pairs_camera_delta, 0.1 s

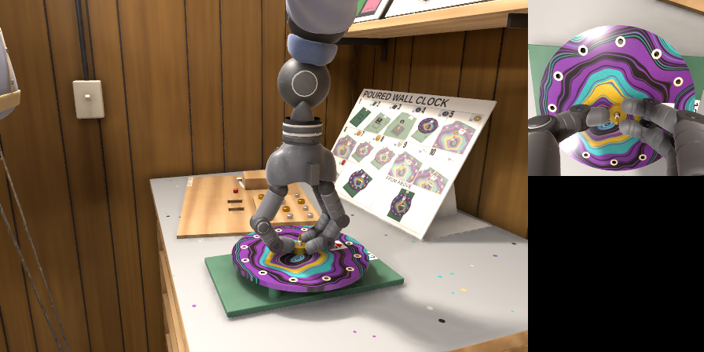R 57 118 664, 0 96 27, 95 -8 31, 13, tips 0 -20 158, 15 16 160, -15 15 160. Camera 337, 0 -96 -27

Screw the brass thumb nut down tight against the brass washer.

position x=+0 y=+0 z=+0 rotation rx=+0.0 ry=+0.1 rz=+0.0 grip=-13 thumb thumb_x=+0 thumb_y=+3 thumb_z=+0 index index_x=+0 index_y=-3 index_z=-2 middle middle_x=+0 middle_y=-3 middle_z=-2
